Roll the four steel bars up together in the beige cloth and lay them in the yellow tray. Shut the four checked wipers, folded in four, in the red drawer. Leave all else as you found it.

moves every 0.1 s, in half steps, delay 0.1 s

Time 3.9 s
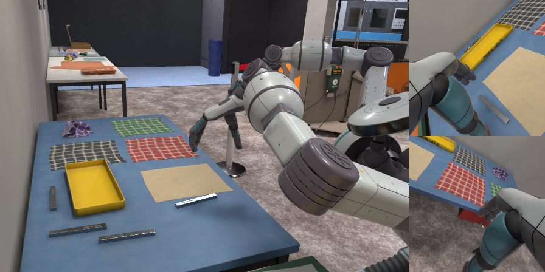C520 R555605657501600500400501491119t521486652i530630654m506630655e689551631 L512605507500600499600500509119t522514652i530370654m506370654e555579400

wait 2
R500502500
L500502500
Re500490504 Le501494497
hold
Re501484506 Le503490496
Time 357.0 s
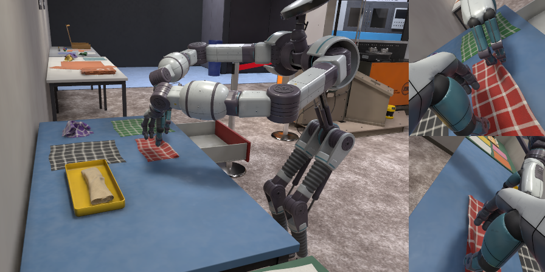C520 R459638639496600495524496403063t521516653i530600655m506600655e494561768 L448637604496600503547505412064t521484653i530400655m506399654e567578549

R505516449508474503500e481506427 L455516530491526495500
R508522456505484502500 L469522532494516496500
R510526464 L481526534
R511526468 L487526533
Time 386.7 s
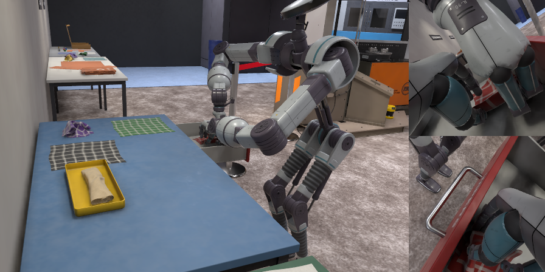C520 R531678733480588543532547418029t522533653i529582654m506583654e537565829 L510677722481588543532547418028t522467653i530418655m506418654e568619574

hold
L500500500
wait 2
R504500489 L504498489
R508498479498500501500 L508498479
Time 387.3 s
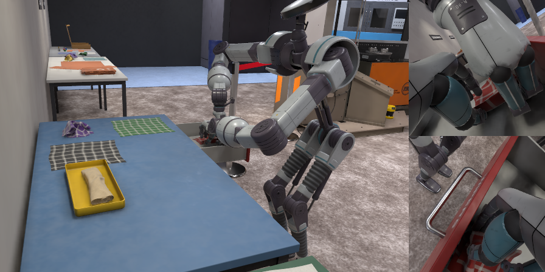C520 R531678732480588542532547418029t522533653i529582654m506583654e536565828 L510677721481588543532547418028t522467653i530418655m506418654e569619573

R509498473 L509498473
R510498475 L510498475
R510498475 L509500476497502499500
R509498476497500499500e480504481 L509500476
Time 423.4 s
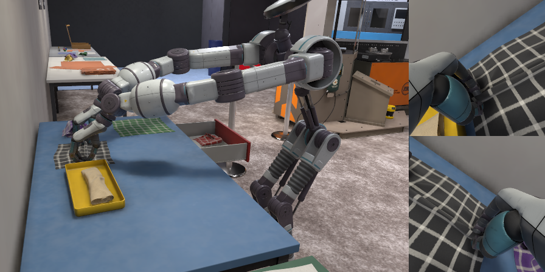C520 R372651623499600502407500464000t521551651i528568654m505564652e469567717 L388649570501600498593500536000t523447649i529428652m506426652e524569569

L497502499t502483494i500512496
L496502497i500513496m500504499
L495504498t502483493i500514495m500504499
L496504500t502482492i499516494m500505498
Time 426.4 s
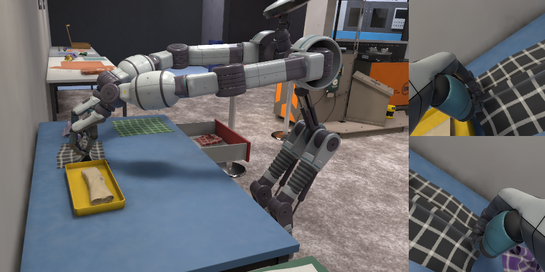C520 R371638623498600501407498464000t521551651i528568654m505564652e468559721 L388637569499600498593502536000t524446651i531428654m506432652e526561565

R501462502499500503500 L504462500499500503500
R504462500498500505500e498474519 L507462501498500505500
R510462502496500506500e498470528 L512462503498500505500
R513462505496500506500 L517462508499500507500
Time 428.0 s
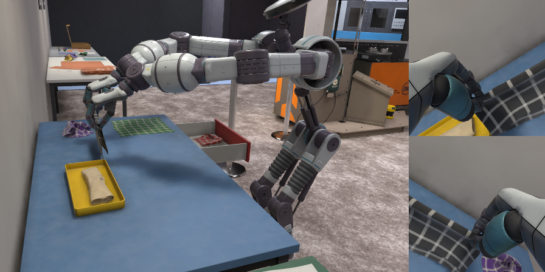C520 R382616628480598495409479465000t521551652i528568654m505564652e469547742 L401615574481598491591521536000t524446651i531428654m506432652e541548546

hold
hold
L501498502
L500500500
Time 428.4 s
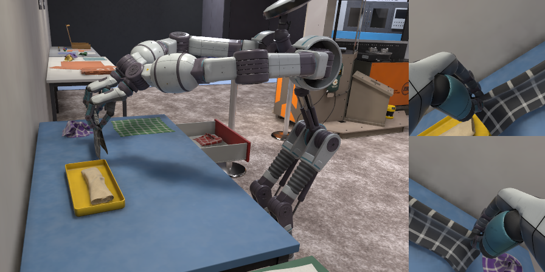C520 R383616628480598495409479465000t521551652i528568654m505564652e469547743 L401615575482598491591521536000t524446651i531428654m506432652e541548546

hold
hold
hold
hold
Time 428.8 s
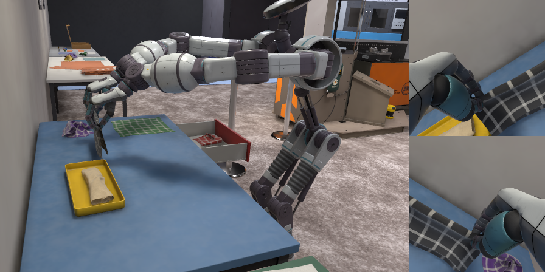C520 R382616628480598495409480465000t521551652i528568654m505564652e469547743 L401615575482598491591520536000t524446651i531428654m506432652e541548546

hold
hold
L500500500
hold
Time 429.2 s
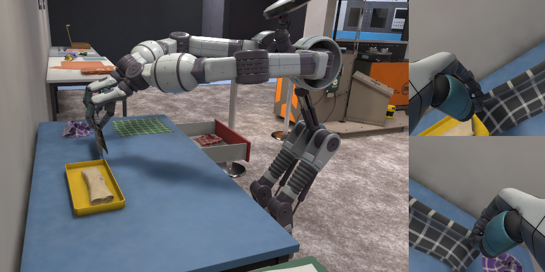C520 R383616628480598495409480465000t521551652i528568654m505564652e469547743 L401615575482598491591520536000t524446651i531428654m506432652e541548546

hold
R500500500498500501500
hold
hold
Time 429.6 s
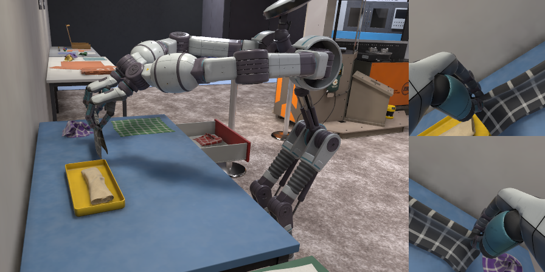C520 R383616628480598494409479465000t521551652i528568654m505564652e469547743 L401615575482598491591520536000t524446651i531428654m506432652e541548546

hold
hold
hold
hold
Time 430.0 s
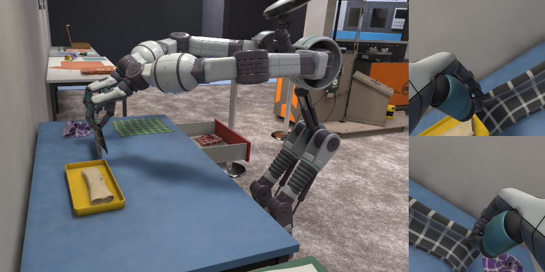C520 R382616628480598494409479465000t521551652i528568654m505564652e469547743 L401615575482598491591520536000t524446651i531428654m506432652e541548546

hold
hold
hold
hold
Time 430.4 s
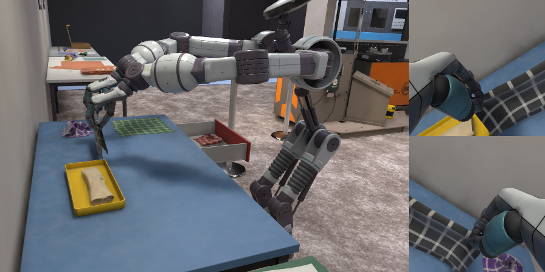C520 R382616628480598494409479465000t521551652i528568654m505564652e469547743 L401615575482598491591520536000t524446651i531428654m506432652e541548546

hold
hold
R524498509501500497500 L524498509
R549498519503500496500e506484531 L548496517501500497500
R559494523503500496500 L561494522502500495500
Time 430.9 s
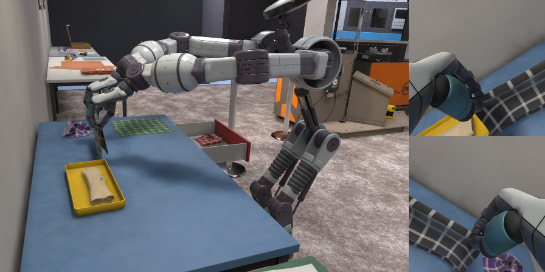C520 R386616629481598494409480465000t521551652i528568654m505564652e469546746 L404615576482598491591520536000t524446651i531428654m506432652e544547543

R561492522502500495500 L561492522502500495500
R559500523503500492500 L559498523502500495500e526488476
R556500520e507488534 L556498520503500492500e525484479
R556498520502500495500e508486531 L556498520503500492500e527488478
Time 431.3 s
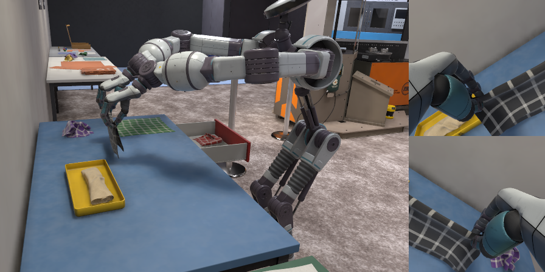C520 R399615634484599496408484465000t521551651i528568654m505564652e471544755 L417614581485599492592517536000t524446651i531428654m506432652e550545538

R557496522504500494500e508488531 L558496519501500493500e526490481
R556498520503500492500e508492527 L556496520502500495500e523490483
R551498518503500492500e508492525 L551496518502500495500e520490486
R545502516e508494521 L546500518503500492500e516494488
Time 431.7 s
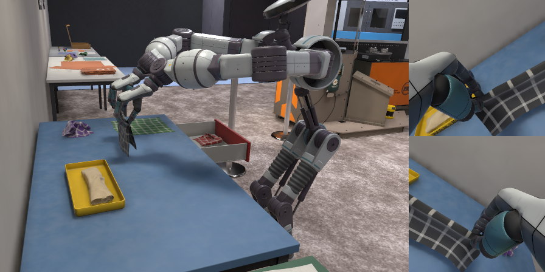C520 R411614639488599497407487464000t521551651i528568654m505564652e473542761 L429613586488599494592513536000t524446651i531428654m506432652e555543534

R541502516502500495500 L541502516e514492491
R541504516504500494500 L540504514502500495500
R540502514504500494500 L540502514501500493500
R542500513502500495500 L540500514501500493500
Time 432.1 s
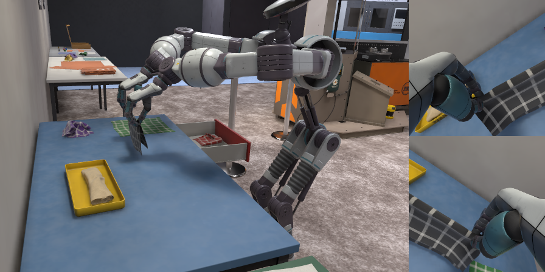C520 R420615643491600499407491464000t521551651i528568654m505564652e474541765 L439614589492600495593509536000t524446651i531428654m506432652e559542532

R541500516502500495500 L541500516502500495500
R541502516502500495500e507494519 L541500516502500495500
R540502514502500495500e507490514 L540500514502500495500e512494492
R532502511502500495500 L534502511502500495500e514490491
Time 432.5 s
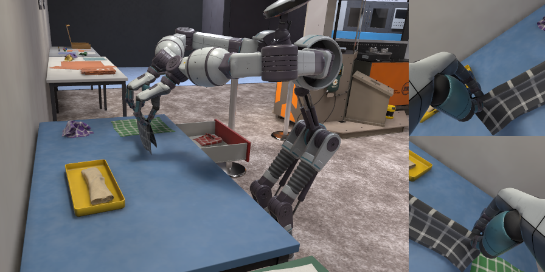C520 R429615646494600500407495464000t521551651i528568654m505564652e476540770 L448614593496600496593505536000t524446651i531428654m506432652e562542529

R524500509 L526500508
R520504506503500496500 L520506508502500495500
R516504506503500496500 L517504508
R516504506 L516504506
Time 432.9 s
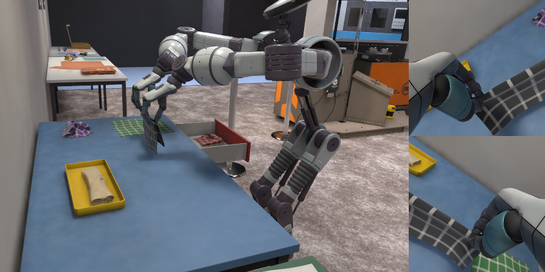C520 R435615648497600501407497464000t521551651i528568654m505564652e476540771 L453614595498600498593502536000t524446651i531428654m506432652e564541528

R516504506500500496500 L516504506501500497500
R516502506 L516502506
R514504507501500497500 L513504505501500497500
R511506504 L510506502501500497500
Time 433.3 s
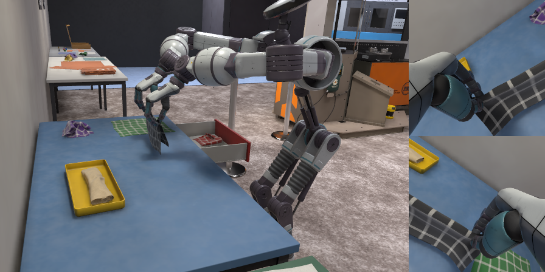C520 R439616650499600501407500464000t521551651i528569654m505564652e477541773 L457615596500600498593501536000t524446651i531428654m506432652e565542528

R503508501501500497500 L504508500500500496500
R500512500 L500510500
R497512499501500497500 L498512501501500497500
R497512499e498498496 L497512499
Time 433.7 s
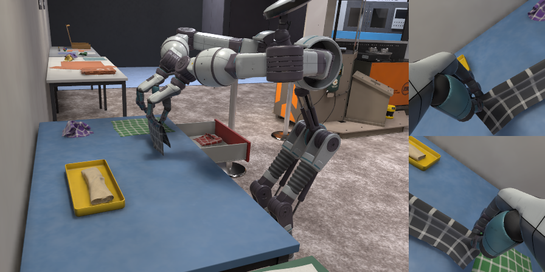C520 R439618650500600502407501464000t521551651i528569654m505564652e476542772 L458617597502600498593499536000t524446651i531428654m506432652e564542528

R495510498501500497500 L495510498e498500501
R495508498 L495510498501500497500e494494505
R495508498 L495508498e494498505
R496512500501500497500 L495512498
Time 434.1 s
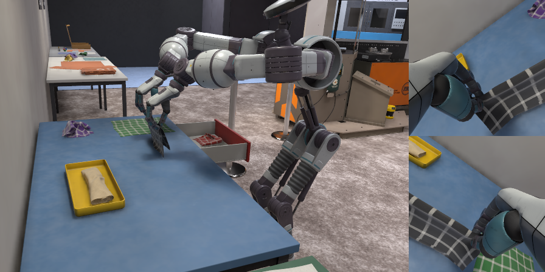C520 R438620650502600503407503464000t521551651i528569654m505564652e476541771 L457619596504600499593497536000t524446651i531428654m506432652e563542529

R496512497 L495512498501500497500
R496512497501500497500 L497512499
R497514499501500497500 L498512501501500497500
R498512501501500497500 L500514500501500497500
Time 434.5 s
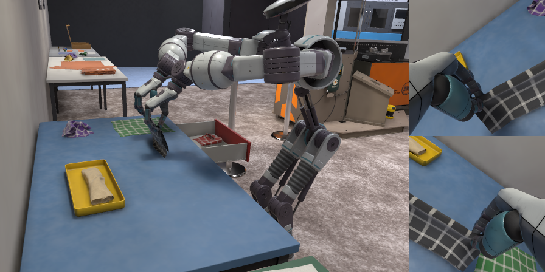C520 R437623649504600503407505464000t521551651i528569654m505564652e475542770 L456622596505600500593495536000t524446651i531428654m506432652e562544529

R498510501501498497500 L499512498503500496500
R499506498 L499508498
hold
R500500500
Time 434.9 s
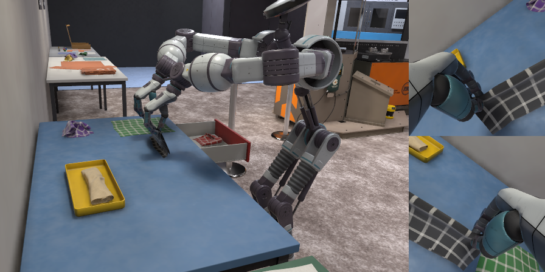C520 R437625649505600504407506463000t521551651i528569654m505564652e475543770 L456624596507600501593493536000t524446651i531428654m506432652e562545529

hold
hold
hold
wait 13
R496506497503500496500 L495506498500500496500
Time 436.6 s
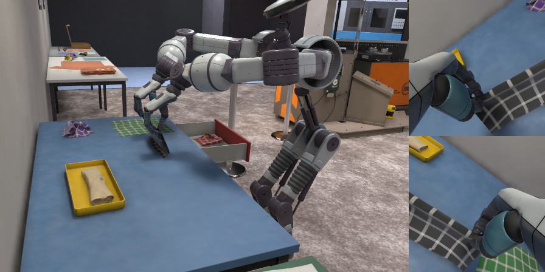C520 R437625649505600504407506463000t521551651i528569654m505564652e475543770 L456624596507600501593493536000t524446651i531428654m506432652e562545529

R492512497503500492500 L490512498501500493500
R487516495503500492500 L488514497503500492500
R487516495501500493500 L488514494504500494500
R488514494501500493500 L488514494502500495500
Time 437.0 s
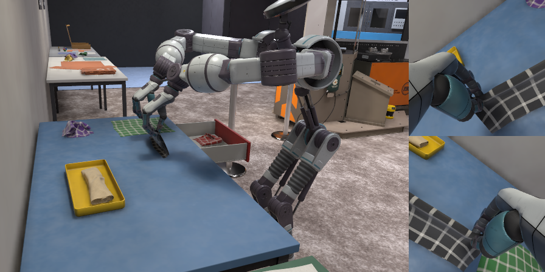C520 R436627649510599506408512464000t521551651i528569654m505564652e474544767 L454626595512599503592488536000t524446651i531428654m506432652e560546531

R488512494504500494500 L487514495501500493500
R486512493504500494500 L485514496503500492500
R482516495503500492500 L484516494503500492500e486502509
R482516495503500492500e493502481 L484516494503500492500e485500511
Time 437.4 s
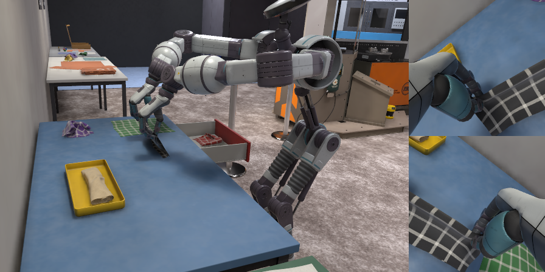C520 R433630647515598508408517464000t521551651i528569654m505564652e473546763 L452629594517598505592482536000t524446651i531428654m506432652e556547533

R484514494503500492500 L482514495503500492500
R483510492503500492500 L484514494504500494500
R484518494503500492500 L486518493503500492500
R484516494503500492500 L483514492503500492500
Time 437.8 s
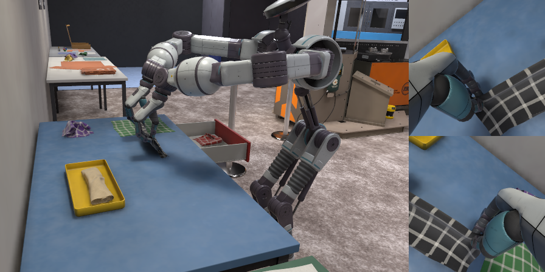C520 R430633646522597511410524465000t521551651i528569654m505564652e472547759 L448633593523597507590476535000t524446651i531428654m506432652e553549535

R484516494503500492500 L481514493503500492500
R484516494503500492500 L484516494503500492500
R483514492502500495500 L484514494503500492500
R484514494504500494500 L484514494504500494500
